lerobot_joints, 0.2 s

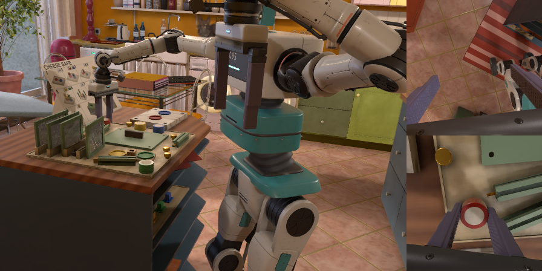R joints 97 70 -114 71 -82 74 -131, 464 -546 888, 0 0 -100, 76 65 0, 46. L joints 151 76 -114 116 -62 115 -137, 310 369 1170, 0 0 -100, 0 -100 0, 128. Torso joints 393. Base. Camera 618 1008 1356, -34 -88 -32, -94 34 5
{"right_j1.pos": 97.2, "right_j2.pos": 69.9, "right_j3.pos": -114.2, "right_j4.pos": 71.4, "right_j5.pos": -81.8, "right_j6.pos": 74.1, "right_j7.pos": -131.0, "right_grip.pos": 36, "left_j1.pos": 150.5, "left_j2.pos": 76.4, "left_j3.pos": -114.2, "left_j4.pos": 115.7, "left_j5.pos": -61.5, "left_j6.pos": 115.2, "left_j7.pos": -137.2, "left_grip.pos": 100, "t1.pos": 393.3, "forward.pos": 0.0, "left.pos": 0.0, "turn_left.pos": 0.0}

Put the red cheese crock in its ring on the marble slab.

{"right_j1.pos": 97.6, "right_j2.pos": 70.0, "right_j3.pos": -114.1, "right_j4.pos": 71.6, "right_j5.pos": -81.9, "right_j6.pos": 74.6, "right_j7.pos": -131.0, "right_grip.pos": 29, "left_j1.pos": 150.5, "left_j2.pos": 76.5, "left_j3.pos": -114.2, "left_j4.pos": 115.7, "left_j5.pos": -61.5, "left_j6.pos": 115.2, "left_j7.pos": -137.2, "left_grip.pos": 100, "t1.pos": 393.4, "forward.pos": 0.0, "left.pos": 0.0, "turn_left.pos": 0.0}
